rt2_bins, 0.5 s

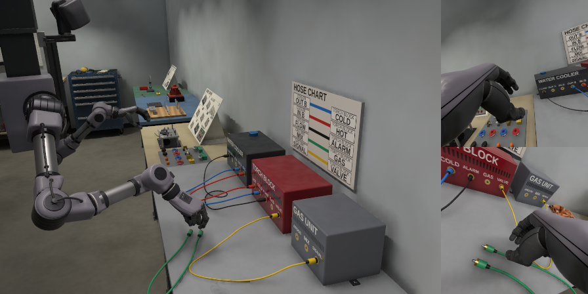R 434 -493 78, 14 11 -98, 73 -68 3, 22, tips 15 29 124, 22 65 125, 5 65 125, -11 40 66, -27 37 59. L 492 260 259, 58 -35 -73, -81 -12 -58, 41, tips 15 -19 124, 23 -75 125, 5 -74 125, -13 -75 122, -34 -75 109. Base. Camera 16 -1518 726, 43 84 -32, 88 -46 -3

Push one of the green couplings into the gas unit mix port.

0 138 140 111 127 131 136 207 128 129 128 128 127 128 128 127 128 128 127 128 128 128 128 128 128 128 128 128 128 146 128 128 128 128 128 128 128 128 128 128 128 128 128 128 128 128 128 128
